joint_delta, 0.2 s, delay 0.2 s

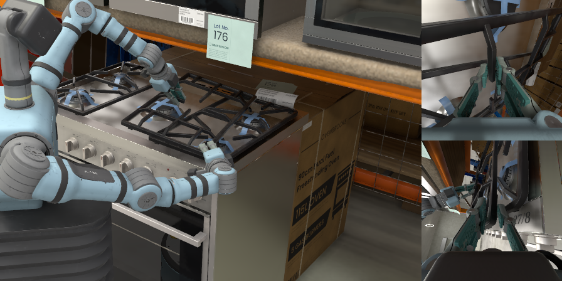R joints 59 -19 28 73 -72 -15, 524 191 936, 1 99 -13, 27 -13 -95, 21. L joints -28 136 101 83 -40 2, 474 503 983, 44 41 -79, 51 61 60, 14. Torso joints 250. Camera 193 -1318 1719, 20 88 -44, 98 -20 4

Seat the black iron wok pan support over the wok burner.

R482502539493491506510 L512501512489489512486
